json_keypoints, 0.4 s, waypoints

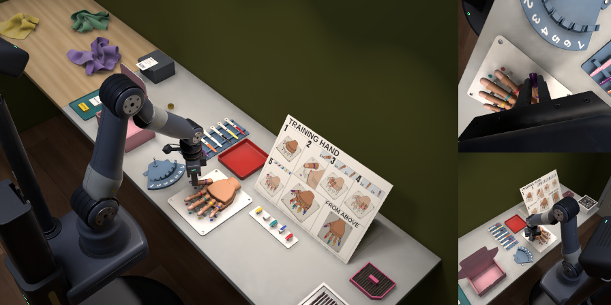R 421 -11 50, -2 -4 -100, 56 83 -4, 15. Base. Camera -288 -1006 1444, 46 52 -72, 75 -66 -1
{"arm": {"points": [422.4, -5.8, 170.1, 410.8, -25.1, 51.0, 430.2, 3.4, 49.5]}, "base": [0.0, 0.0, 0.000]}

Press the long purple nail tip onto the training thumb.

{"arm": {"points": [421.2, -5.5, 160.7, 410.7, -22.7, 41.5, 427.3, 1.6, 40.2]}, "base": [-0.1, -0.5, 0.000]}
